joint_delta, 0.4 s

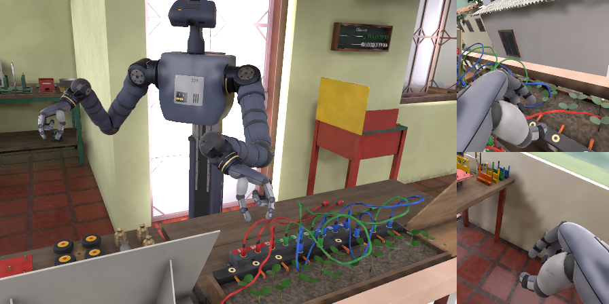R joints -11 37 32 140 31 -89 51, 419 -413 214, 36 16 -92, 74 -65 17, 15, tips 15 25 124, 15 68 126, 6 43 74, -10 40 66, -21 39 59. L joints 45 21 -23 77 -26 -98 100, 676 417 187, 45 27 -85, 8 -96 -26, 22, tips 15 -21 124, 15 -72 125, 6 -44 74, -10 -40 66, -21 -39 59. Torso joints 719. Base. Camera 1451 557 611, -91 -26 -32, -29 96 4

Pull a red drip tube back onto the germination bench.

R500500500500500500500499t500500500i500500500m500500500r500500499l500500500 L493534475498492468416501t499501500i500500500m500500500r500500500l500499500 B500500500
